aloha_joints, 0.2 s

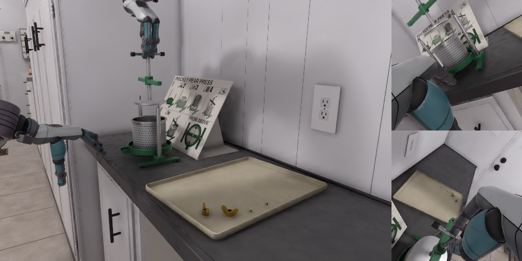R joints 132 5 -114 92 -76 103 -13, 645 74 361, 0 4 -100, 3 -100 -4, 4, tips 22 45 153, 30 70 154, 6 69 155. L joints 16 18 -62 125 -56 -98 75, 404 0 36, 34 16 -93, -84 -39 -38, 119, tips 21 14 152, 30 -130 154, 6 -130 154. Torso joints 498. Camera 315 -884 338, 46 86 -23, 88 -47 0
[0.278, 0.311, -1.076, 2.178, -0.971, -1.709, 1.314, 1.00, 0.021, 0.014, 0.152, 0.030, -0.130, 0.154, 0.006, -0.130, 0.154, 2.305, 0.094, -1.981, 1.611, -1.321, 1.796, -0.229, 0.03, 0.022, 0.045, 0.153, 0.030, 0.070, 0.154, 0.006, 0.069, 0.155, 0.498]

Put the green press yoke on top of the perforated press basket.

[0.272, 0.313, -1.077, 2.172, -0.969, -1.706, 1.322, 1.00, 0.021, 0.013, 0.152, 0.030, -0.130, 0.154, 0.006, -0.130, 0.154, 2.256, 0.073, -1.998, 1.594, -1.334, 1.775, -0.186, 0.00, 0.023, 0.061, 0.147, 0.030, 0.060, 0.151, 0.007, 0.062, 0.152, 0.501]
